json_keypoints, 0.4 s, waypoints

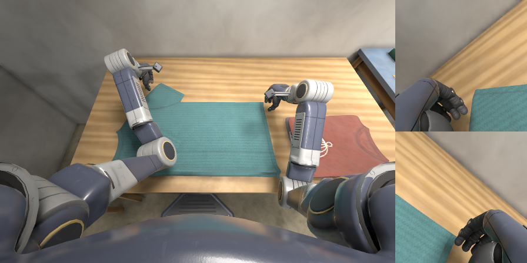R 517 -309 894, 2 0 -100, 100 0 2, 28, tips 15 25 125, 21 69 125, 4 68 126, -13 69 122, -27 71 109. L 621 217 907, 2 0 -100, -100 1 -2, 28, tips 15 -25 125, 21 -68 126, 4 -69 126, -12 -69 121, -28 -71 109. Base. Head 0 62. Camera 98 -1 1433, 47 0 -88, 0 -100 0
{"right": {"points": [514.7, -309.4, 1013.6, 492.8, -309.2, 893.2, 540.8, -309.2, 894.0], "thumb": [15.1, 25.2, 124.5], "index": [21.0, 68.5, 125.0], "middle": [3.9, 68.0, 125.7], "ring": [-12.5, 69.3, 121.8], "little": [-27.5, 71.2, 109.4]}, "left": {"points": [618.9, 217.1, 1026.6, 597.0, 217.3, 906.2, 644.9, 217.0, 907.0], "thumb": [14.7, -25.5, 124.8], "index": [20.7, -68.2, 125.6], "middle": [4.2, -68.7, 125.6], "ring": [-12.5, -68.9, 121.1], "little": [-27.7, -70.8, 109.1]}, "base": [0.0, 0.0, 0.000], "head": [-0.001, 1.080]}

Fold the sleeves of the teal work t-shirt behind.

{"right": {"points": [570.5, -308.8, 972.0, 546.6, -308.5, 852.0, 594.9, -308.6, 852.1], "thumb": [15.2, 24.9, 123.8], "index": [21.0, 68.6, 125.0], "middle": [4.0, 68.1, 125.8], "ring": [-12.6, 69.2, 121.9], "little": [-27.3, 71.4, 109.4]}, "left": {"points": [693.3, 193.1, 977.8, 670.6, 193.4, 857.6, 718.1, 193.1, 858.0], "thumb": [14.8, -25.7, 124.9], "middle": [4.3, -68.2, 125.8], "ring": [-12.5, -69.3, 121.1], "little": [-27.6, -71.5, 109.1]}, "base": [-0.1, 0.0, 0.000]}
